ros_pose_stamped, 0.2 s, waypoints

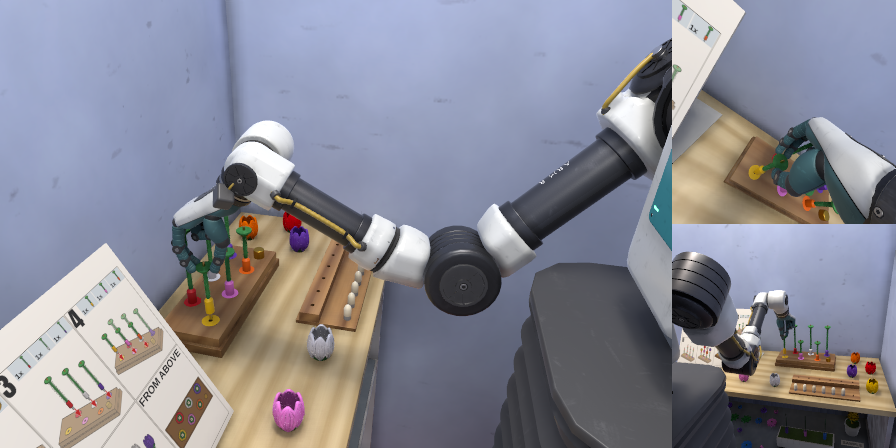R 622 -173 152, 0 0 -100, 100 -3 0, 21, tips 15 29 124, 24 64 125, 6 65 125, -10 41 62, -21 39 56. Base. Camera 292 452 597, 16 -86 -48, -98 -20 3
pose: {position: {x: 0.6218, y: -0.1726, z: 0.1517}, orientation: {x: 0.717, y: 0.697, z: 0.001, w: 0.001}}
gripper: {position: 0.0207}
thumb: {thumb_x: 0.0149, thumb_y: 0.0288, thumb_z: 0.1241}
index: {index_x: 0.0235, index_y: 0.0638, index_z: 0.1254}
middle: {middle_x: 0.0062, middle_y: 0.0653, middle_z: 0.1252}
ring: {ring_x: -0.0099, ring_y: 0.0408, ring_z: 0.0617}
little: {little_x: -0.0210, little_y: 0.0393, little_z: 0.0560}
base: {forward: 0.0000, left: 0.0000, turn_left: 0.000}

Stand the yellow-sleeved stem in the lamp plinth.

pose: {position: {x: 0.6229, y: -0.1737, z: 0.1498}, orientation: {x: 0.717, y: 0.697, z: 0.002, w: 0.001}}
gripper: {position: 0.0057}
thumb: {thumb_x: 0.0157, thumb_y: 0.0332, thumb_z: 0.1230}
index: {index_x: 0.0233, index_y: 0.0620, index_z: 0.1250}
middle: {middle_x: 0.0061, middle_y: 0.0638, middle_z: 0.1248}
ring: {ring_x: -0.0100, ring_y: 0.0410, ring_z: 0.0614}
little: {little_x: -0.0205, little_y: 0.0393, little_z: 0.0559}
